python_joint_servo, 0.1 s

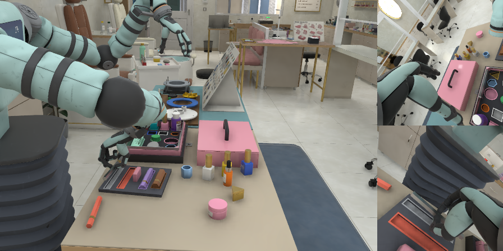R joints 71 31 -85 93 137 -93 -60, 306 -47 31, -5 -14 -99, -94 35 0, 1, tips 15 28 90, 16 46 92, 5 38 53. L joints 55 37 -3 102 112 -133 44, 516 205 309, 0 0 -100, -71 71 0, 81, tips 13 10 103, 18 -89 104, 3 -90 105. Torso joints 290. Base. Camera 331 -881 466, 20 91 -35, 98 -21 2
right.servo_j([1.235, 0.539, -1.491, 1.624, 2.385, -1.614, -1.051])
right.gripper.move(0.001)
right.move_thumb(0.015, 0.028, 0.090)
right.move_index(0.016, 0.046, 0.092)
right.move_middle(0.005, 0.038, 0.053)
left.servo_j([0.953, 0.652, -0.050, 1.777, 1.950, -2.318, 0.774])
left.gripper.move(0.081)
left.move_thumb(0.013, 0.010, 0.103)
left.move_index(0.018, -0.089, 0.104)
left.move_middle(0.003, -0.090, 0.105)
torso.move(0.290)
base.move(0.000, 0.000, 0.000)

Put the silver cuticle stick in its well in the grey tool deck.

right.servo_j([1.223, 0.527, -1.495, 1.602, 2.377, -1.619, -1.067])
right.gripper.move(0.000)
right.move_thumb(0.016, 0.032, 0.089)
right.move_index(0.016, 0.042, 0.089)
